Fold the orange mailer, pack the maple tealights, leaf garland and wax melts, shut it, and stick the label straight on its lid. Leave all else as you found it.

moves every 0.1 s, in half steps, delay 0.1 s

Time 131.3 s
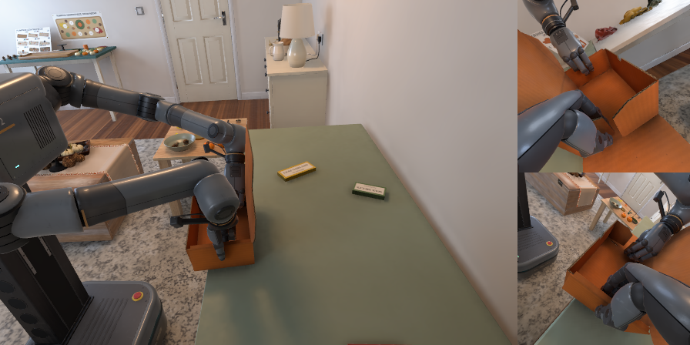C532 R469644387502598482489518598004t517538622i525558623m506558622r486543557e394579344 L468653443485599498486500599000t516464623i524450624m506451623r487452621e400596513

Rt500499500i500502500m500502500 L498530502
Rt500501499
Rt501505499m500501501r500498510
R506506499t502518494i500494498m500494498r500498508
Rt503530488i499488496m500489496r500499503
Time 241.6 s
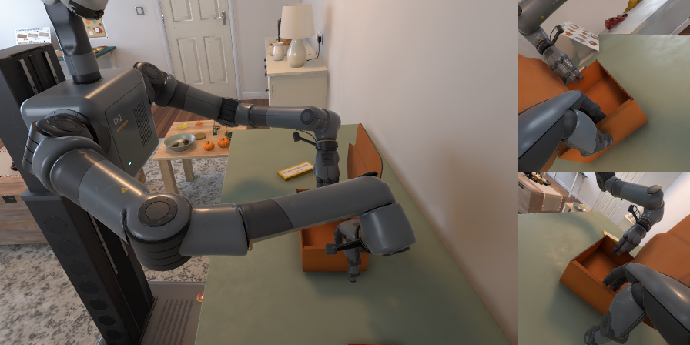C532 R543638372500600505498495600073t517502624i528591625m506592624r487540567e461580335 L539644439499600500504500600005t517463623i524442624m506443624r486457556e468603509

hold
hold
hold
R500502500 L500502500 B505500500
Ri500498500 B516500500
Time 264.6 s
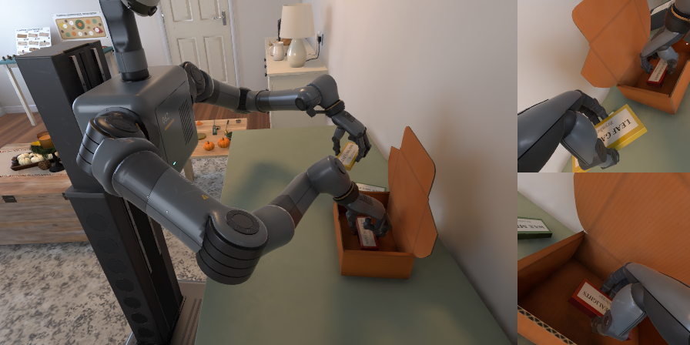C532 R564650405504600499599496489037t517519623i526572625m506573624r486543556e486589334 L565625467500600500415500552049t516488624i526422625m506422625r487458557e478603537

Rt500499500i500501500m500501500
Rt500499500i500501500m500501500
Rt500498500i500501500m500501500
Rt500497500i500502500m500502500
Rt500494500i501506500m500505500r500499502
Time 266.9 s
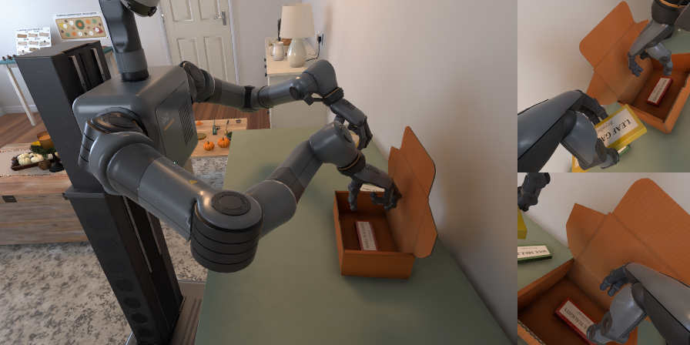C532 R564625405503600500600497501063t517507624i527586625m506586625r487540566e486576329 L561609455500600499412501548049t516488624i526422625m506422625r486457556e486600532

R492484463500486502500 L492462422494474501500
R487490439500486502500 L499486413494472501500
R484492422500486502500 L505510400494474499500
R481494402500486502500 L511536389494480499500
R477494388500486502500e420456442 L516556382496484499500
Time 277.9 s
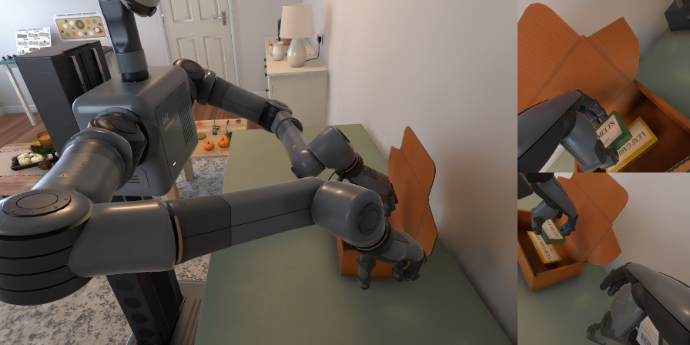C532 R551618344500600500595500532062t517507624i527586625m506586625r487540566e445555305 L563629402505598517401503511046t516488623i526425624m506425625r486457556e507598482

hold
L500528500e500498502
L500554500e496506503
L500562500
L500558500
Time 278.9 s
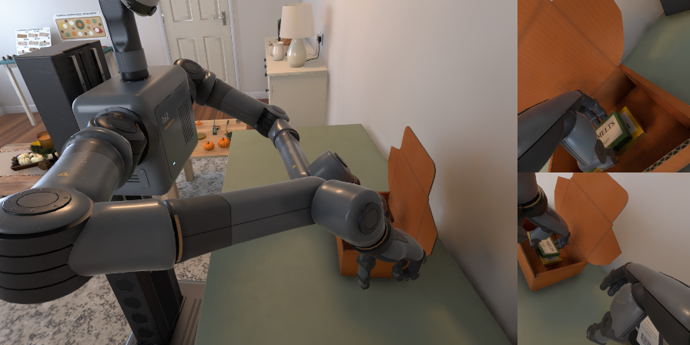C532 R551618344501600500595499532062t517507624i527586625m506586625r487540566e445555305 L563644402505598517401503511047t515489623i526425624m506425625r486457556e504602483

Lt500502500i500498500m500498500
Lt500502500i500498500m500498500
Lt501505500i501494500m500493500r500501502
L500502500t501508500i501489500m500488500r500501505
Lt501506500i501489500m500489500r500501505
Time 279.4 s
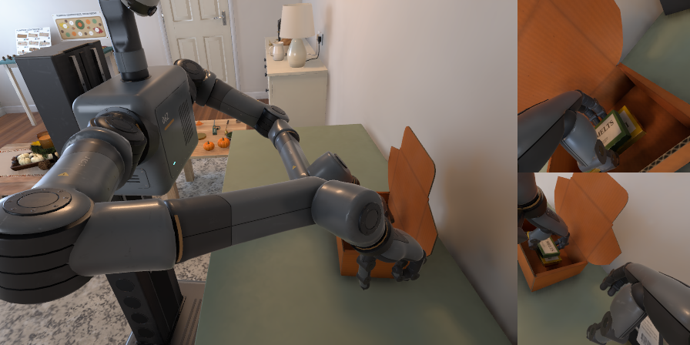C532 R551618344500600500595500532062t517507624i527586625m506586625r487540566e445555305 L563645402505598517401503511055t515492623i526421625m506421625r486457556e504603483

Lt501502500r500501505
Lr500501505
Lr500501505
hold
hold
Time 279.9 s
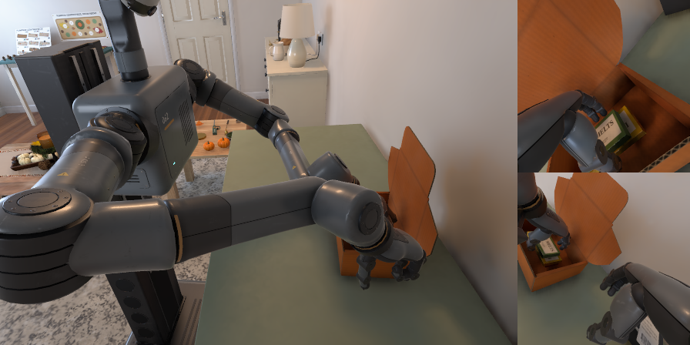C532 R551618344501600500595499532062t517507624i527586625m506586625r487540566e445555305 L563645402505598517401503511070t517497623i527410625m506410625r487459565e504603483

R500498500 L500498500
R500484500e498480500 L500484500e504476499
R500468502e498460500 L500466500e504458499
R498456502e498452500 L500456500e504450499
R498454502e498454500 L498456500e504452499
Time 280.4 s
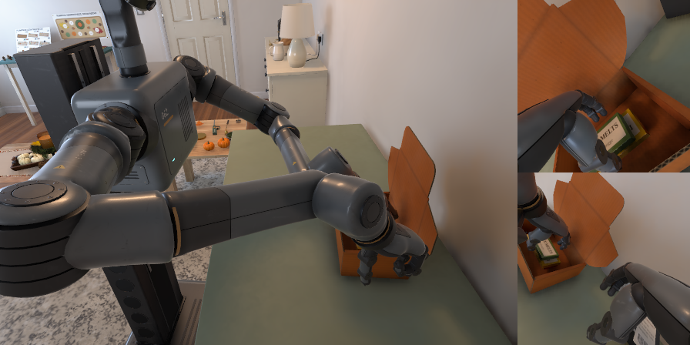C532 R551614344501600500595499532062t517507624i527586625m506586625r487540566e445551305 L564640402505598517401503511070t517497623i528410625m506410625r487459566e505598483

R500460500e498454500 L498460500e502456500
R500470500e500458500 L500470500e500460500
R500486500 L500488500e502476500
R500500500 L500500500
hold
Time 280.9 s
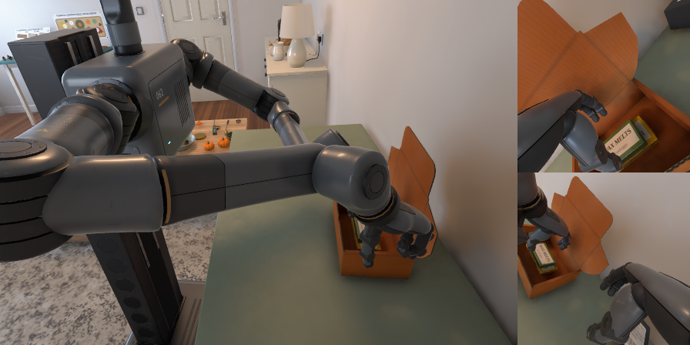C532 R551604344501600500595499532062t517507624i527586625m506586625r487540566e445541305 L563631402505598517401503511070t517497623i528410625m506410625r487459566e505589483

hold
hold
hold
Lt500501501i500498501r500501501
Lt500506500i501493500m500495500r500502512
Lt500511499i501491500m500489500r500490538
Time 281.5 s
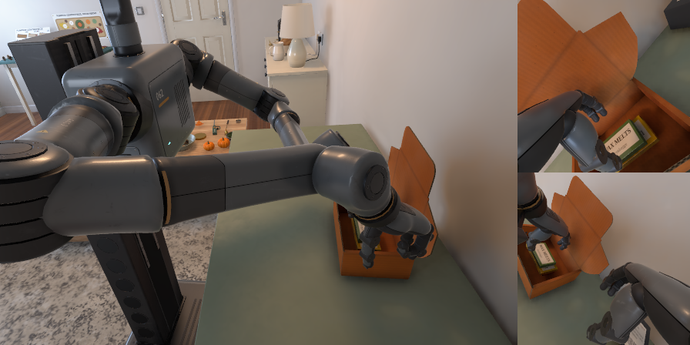C532 R551604344501600500595499532062t517507624i527586625m506586625r487540566e445542305 L563631402505598517401503511072t517498624i528408625m506410625r487460567e505589483

Lt500514498i501487498m500486500r498462552
Lm500488499r495436540
Lr495444516
Lm500497500
Li500499500r499488498
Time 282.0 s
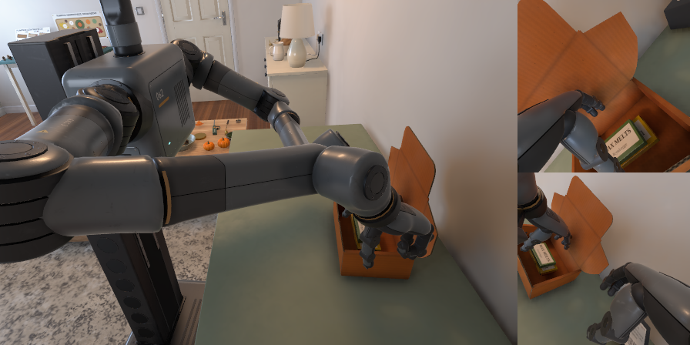C532 R551604344501600500595499532062t517507624i527586625m506586625r487540566e445542305 L563631402505598517401503511096t517512622i529395623m506394624r483405623e505589483

hold
Rt500499500i500503500m500501500r500500501
Rt500493501i501509501m500506501r500499512
Rt500486500i501514500m500513501r500510537
Rt500483498i501513499m500518500r498538551
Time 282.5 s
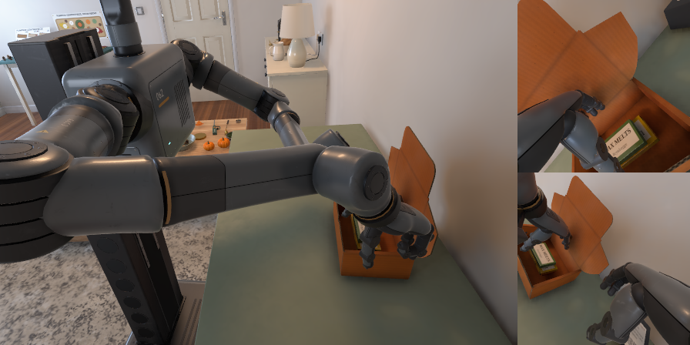C532 R551604344501600500595499532067t516505624i527590625m506588625r487540570e445542305 L563631402505598517401503511096t517513622i529394623m506393625r482393621e505589483

Rt501487498i501511498m500515499r495564540
Rr495556517
Rr498525502
Rr499511498
L500496500t500498501i500502501m500502500r500502500
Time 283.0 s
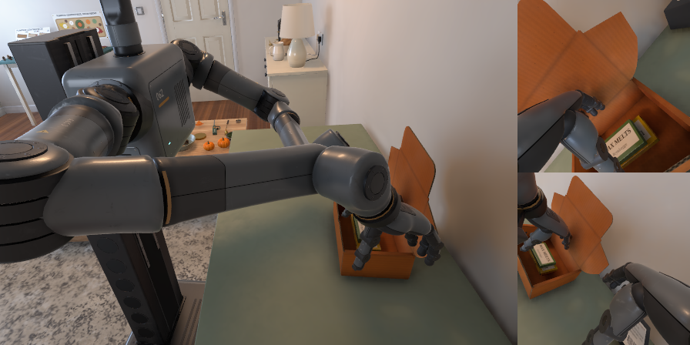C532 R551604344500600500595500532096t517487622i529606623m506607625r482602622e445542305 L563631402505598517401503511096t517513622i529394623m506393625r482393621e505589483

L499460504492498501500t500493502i499508502m500508500r501508500
L498416510484498500500t500488502i499511502m500512500r501512500
L489394532470498501500t500487501i499511500m500511500r501511500
L476390556458496502500i500506498m500511500r501511500e488502591
L468400580452494503500m500512500r501511500e470512608
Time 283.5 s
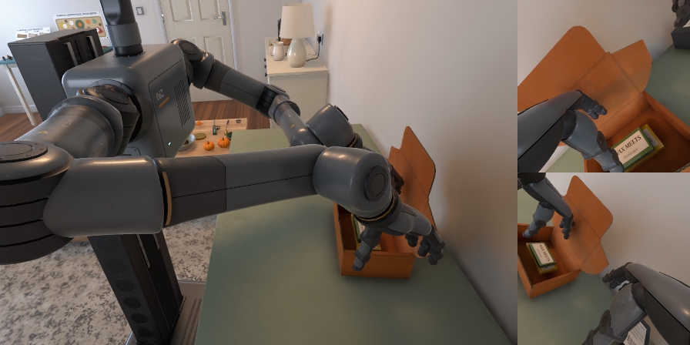C532 R551605344500600500595499532096t517487622i529606623m506607625r482607621e445542305 L562616404505600504401504510081t516503624i528407627m506404625r483404621e505588490

R501496506t500508502i500498501m500498500r500498500 L466416592450494504500i500505499m500512500r501511500
R516466526499510496500t500514502i499493502m500492500r501492500 L470448594452496503500t500497498i499510500m500511500r501510500
R534430549501520492500t499517501i499489501m500488500r501488500 L482476590456496503500t500492499i499511500m500505500r500505500
R541418567500524490500t499512500i499488500m500488500r501489500 L507494598460496502500t500489500i500505500m500503500r500504500
R544424574500524490500t500510500i499490500m500488500r501489500 L537504610462496502500t500499500m500502500
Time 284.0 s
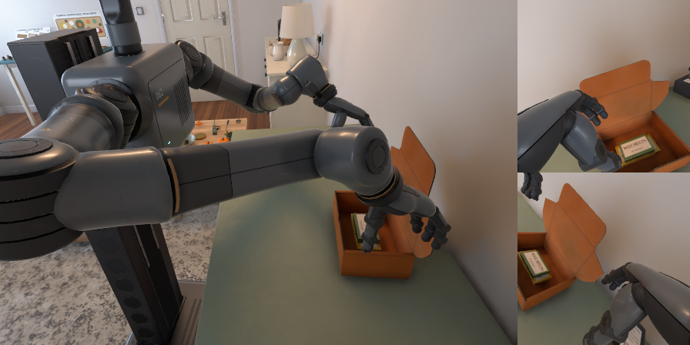C532 R555596350503600500597497524083t517500624i528599625m506600625r483599621e448541306 L555596426503591460400505503058t517493624i527418625m506420625r484420621e489596519

R546434578500524490500t500511500i499489500m500488500r501488500 L564508610464496502500t500492500i500506500m500504499
R549444579501524492500t500507500i499488500m500488500r501488500 L584508598464496502500t500497500i500502500m500501500
R549452583501516494500t500505500i499490500m500489500r501489500e581496542 L603502575456494503500t500492500i500504500m500502500
R550458587499508496500t500503500i500496500m500495500r500495500 L611500548448494502500t500499500i500498500m500499500
R551466593499504496500i500496500m500496500r500496500 L583510501456494501500m500499500
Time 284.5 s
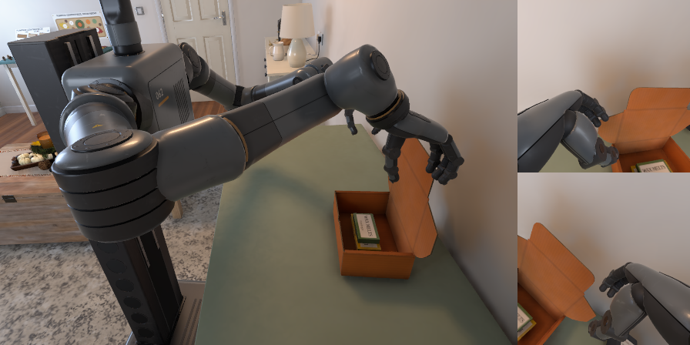C532 R569577374511599500599489503050t517514624i527580625m506580625r484580621e472543316 L576595452504566425400502497044t517483624i526423625m506423625r485421621e476600528

R552474599499504496500t500503500 L545526461470494501500t500502500
R552484599499506496500t500504499i500496499m500497499 L516522459484496500500
R553494597499508496500t500501500i500499500m500499500e572492586 L501510480
R555502597501508496500 L497504494500500500500
R558506598501510494500
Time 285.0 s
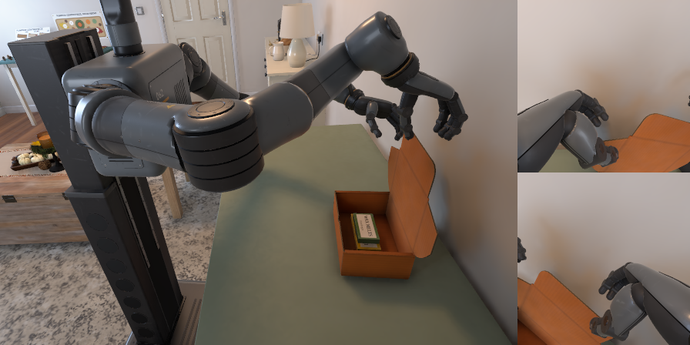C532 R582572398513599499599487498042t517518623i526576624m506576624r485577621e489543333 L585598447506549413400501494047t517485624i526421625m506422625r485422621e478604522

R560514598501510494500
R557518592499510494500
R535512557499506494500
R511506521
hold
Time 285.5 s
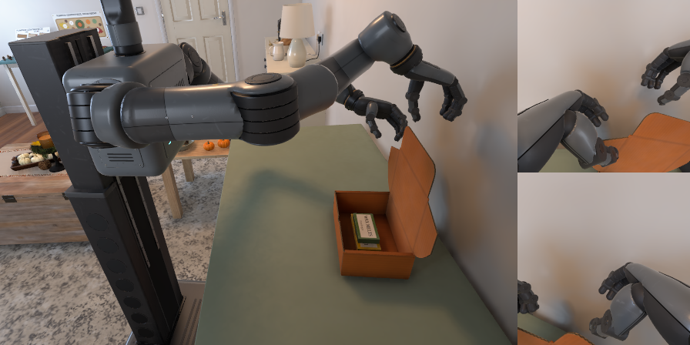C532 R597574422516599497598484490044t517517624i526577625m506577625r485577621e501545360 L585598447506550413400501494047t517485624i526421625m506422625r485422621e478604522

L499500496
R501504496
hold
L501504504
L500502502
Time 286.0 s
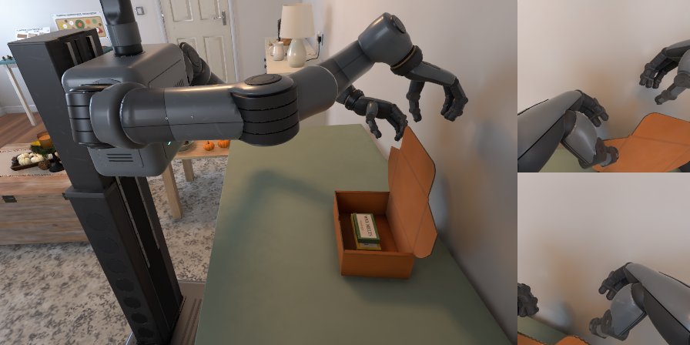C532 R597574421517599498598483489044t517517624i526577625m506577625r485577621e501545359 L585598447506550413400501494047t517485624i526421625m506422625r485422621e478604522

hold
L500502500
hold
hold
R500510502500502500500 L503514479t500495500i500505500m500505500r500505500
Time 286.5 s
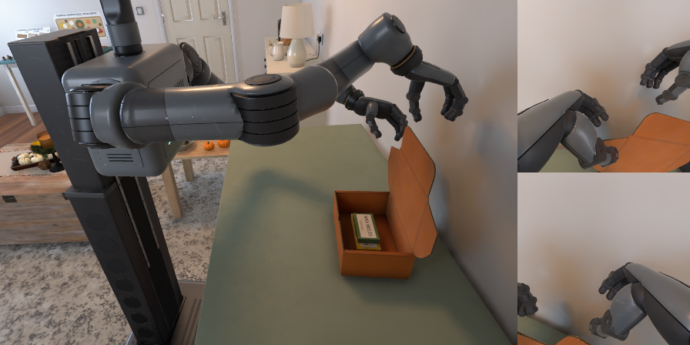C532 R597574421517598498598483490044t517517624i526577625m506577625r485577621e501545359 L585598447506550413400501494047t517485624i526421625m506422625r485422621e478604522

R500516502e501496504 L507524456500500502500t500492500i499508500m500508500r501508500
Re500494502 L508528450t500488500i499512500m500512500r501512500
L505524457t500495499i500502499m500501499r501506500
L502522463t501485496i499508498m500504498r500505500
R498504500 L501520469t500498500i500504500m500504500r500504500
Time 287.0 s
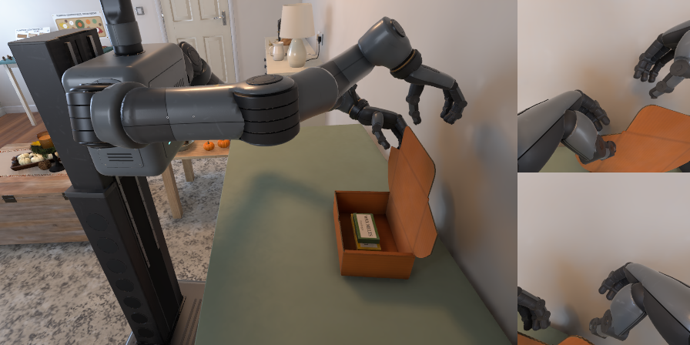C532 R597576422517599498598483489044t517517624i526577625m506577625r485577621e501545360 L587603438505550414400500494027t517475624i525431625m506432625r486432621e480606516

R498516500 L499512482t500500501i500502501m500503501r501506500
R498530500 Lt499502502i500501501m500503501r501506500
R496536501 Lt500498500i500504500m500505500r501506499
R496534501 L500502500t500496500r501506499
R498522500 Lt500495500i500505500m500505500r501506500
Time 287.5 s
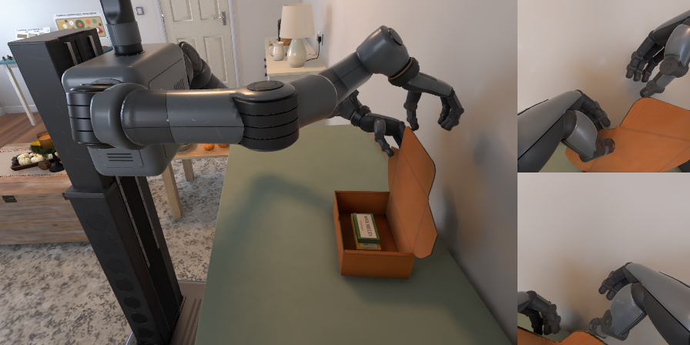C532 R596582422517599498598483489044t517517624i526577625m506577625r485577621e501549359 L587606433505550414400500494017t517470623i525437625m506437625r486441621e481608513

Li500504500m500505500
Lt500496500i500505500m500505500r500505500
L500502500t500501500i500505500m500505500
Lt500501500i500505500m500505500r500501500
Li500505500m500505500
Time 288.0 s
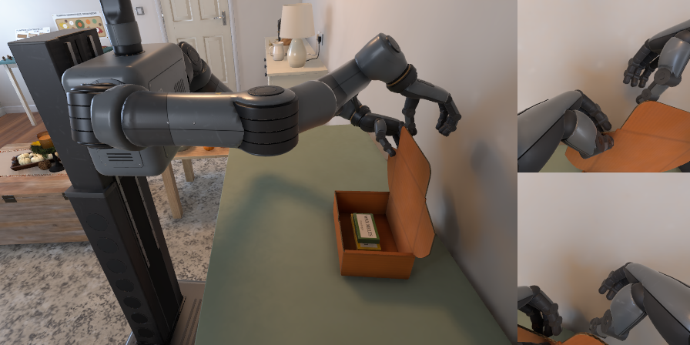C532 R596583422517599498598483489044t517517624i526577625m506577625r485577621e501549359 L587606433505550414400500494007t517467624i524443625m506444625r487446621e481608513

Lt501492498i500503499m500501499r500502499
Lt502479493i499510496m500504497r500504498
L498502498t504468487i499515493m500507496r500505498
Lt504468485i499515493m500508496
Lm500508496r500506498
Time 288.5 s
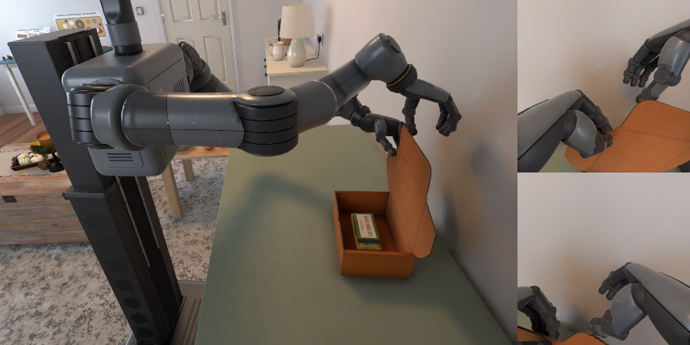C532 R596583422517599498598483489043t517517624i526577625m506577625r485577621e501549359 L587606433505550414400500494000t516463623i524449623m506448624r487447621e480608513

Lm500509496
Li499515492
hold
R496502501
R488504500 L500506498
R476506502500500502500t500498500
R462510504501500504500e494492477
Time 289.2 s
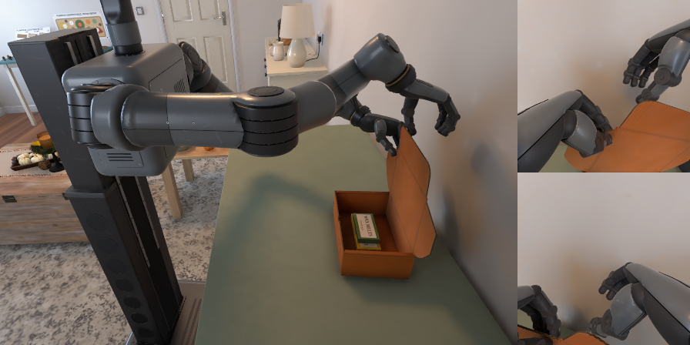C532 R595584422517599498598483489042t517518624i526577625m506577625r485577621e501550357 L587606433505550414400501494000t516462623i524450623m506448624r487447621e480608513

R454520505501500508500t499497499e494494475
R452532505502500512500e495502481 L502506500
R456544505502500514500t499495500e498508486 Lt506469486i499513494r501507497
R468554503500500514500t499494500e497512492
R480566501500500516500t499499501i500495500m500495500r500495500e502516502
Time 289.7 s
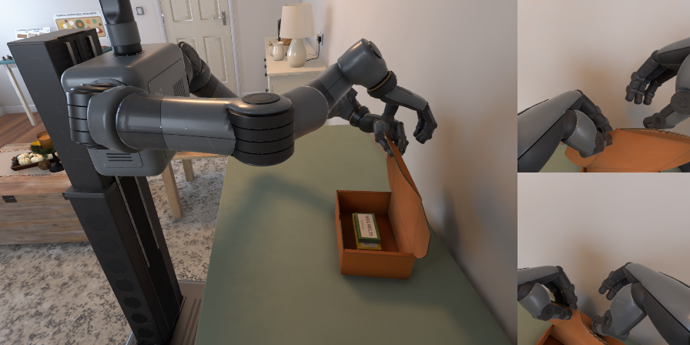C532 R583590423509600500599491489039t517522622i526577625m506577625r485577621e499551353 L586606433505550414400501494000t516463623i524451623m506448624r487446622e480607513

R492572501500500514500t500504500i500495499m500497499e501522506 Le507498505
R504564499502500510500t500513498i499491498m500496499r501494500e504518510
R512552496501500504500t502523494i499486497m500493498r500495500
R516542496t503527491i499484496m500491498 L502506500
R522532497t502519494i499488498m500494499
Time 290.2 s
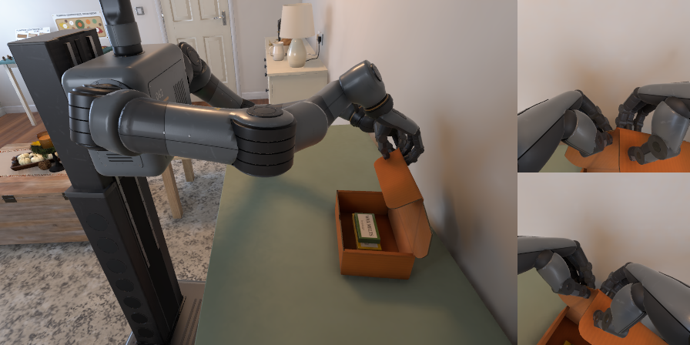C532 R581603424499600500599501488023t517531621i526569624m506571624r485571621e500556354 L586606433505550414400501494000t516463623i524450624m506448624r487447622e481608513

R522524497t502517494i499487497m500494499r500496500
R514514498t502515495i499488497m500495499r501494500
Rt502514495i499490497m500494499r501494500
Rt502515494i499489496m500495499r500495500 Lt505471486i499516492m500509495
Rt503517493i499487496m500495499r500496500
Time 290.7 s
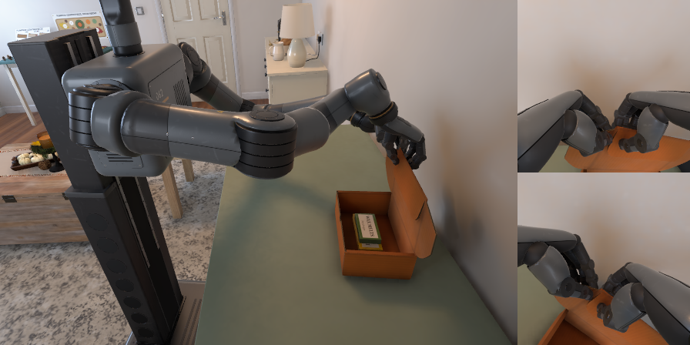C532 R584606423500600500599500488002t517542619i525560622m506561622r486564621e500558356 L587606433506550414400501494000t517462623i524449624m506448624r487447621e481608513

Rt503518492m500495499
Rt503519492i499487496m500495499r500498500
Rt503520491i499486495m500494498r500494498
Rt503521491i499485495
Rt502511496i499493498m500497499r500498499
Rt500500499i500501500m500501500r500501500
Rt500499500r500502500
Rt500499500i500502500m500502500r500503500
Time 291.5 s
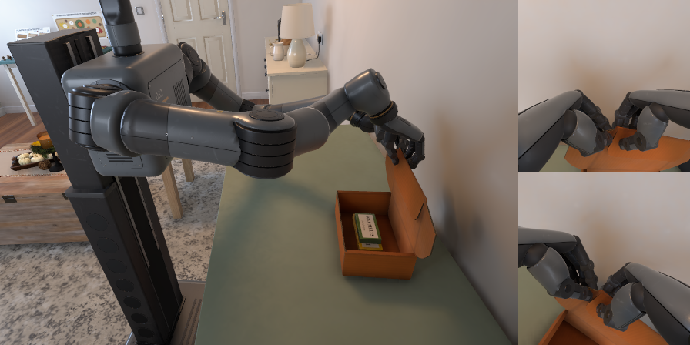C532 R584606423500600500599500489003t517541620i525559623m506560623r486560621e500557356 L587606433506550414400501494000t517462623i524449624m506448624r487447621e481608513

Ri500502500m500502500r500503500
Rt500501499
R496498499t500495500i500505500m500505500r499506500 L500504500
R486484500t500484501i501512501m500512501r499510500 L500502500
R486456502t501476502i502517501m500516501r499515500 L500500500t502484494i499508496m500505497r500503499
